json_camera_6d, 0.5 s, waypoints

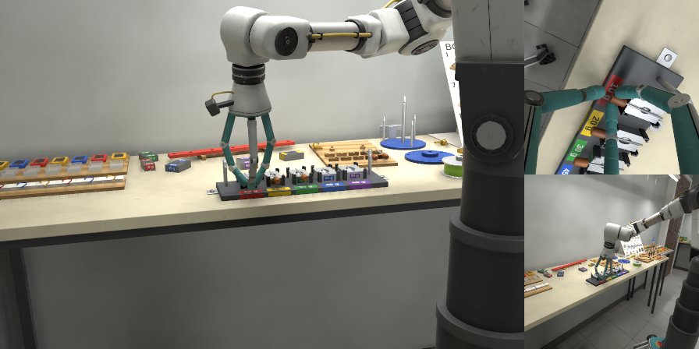R -23 12 1097, 0 90 44, -15 -44 89, 13, tips 0 -15 200, 10 5 201, -11 6 202. Base. Camera 342, -3 -96 -27
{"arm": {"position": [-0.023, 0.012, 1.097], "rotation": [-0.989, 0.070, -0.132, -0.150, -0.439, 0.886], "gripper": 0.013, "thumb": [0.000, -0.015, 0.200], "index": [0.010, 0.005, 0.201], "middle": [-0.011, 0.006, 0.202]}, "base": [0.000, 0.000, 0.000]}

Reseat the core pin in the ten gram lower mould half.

{"arm": {"position": [-0.023, 0.013, 1.095], "rotation": [-0.989, 0.070, -0.133, -0.150, -0.439, 0.886], "gripper": 0.000, "thumb": [0.000, -0.015, 0.200], "index": [0.003, 0.005, 0.199], "middle": [-0.002, 0.004, 0.199]}, "base": [0.000, 0.000, 0.000]}
